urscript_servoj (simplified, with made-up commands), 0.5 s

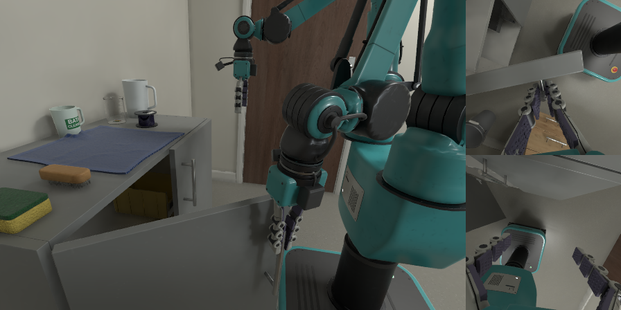R joints -4 12 123 0 90 4, 476 -144 878, 0 0 -100, 0 -100 0, 116. L joints 32 22 165 7 90 -86, 320 324 726, 7 -9 -99, -81 -58 0, 11. Torso joints 22. Camera 354 693 1044, 16 -91 -37, -98 -19 3
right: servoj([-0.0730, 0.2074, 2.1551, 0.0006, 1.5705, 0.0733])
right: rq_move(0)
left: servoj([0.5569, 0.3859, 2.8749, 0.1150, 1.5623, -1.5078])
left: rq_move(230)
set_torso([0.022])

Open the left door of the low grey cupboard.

right: servoj([-0.0734, 0.2066, 2.1558, -0.0005, 1.5699, 0.0738])
left: servoj([0.6206, 0.3808, 2.8563, 0.1049, 1.5768, -1.6337])
left: rq_move(255)
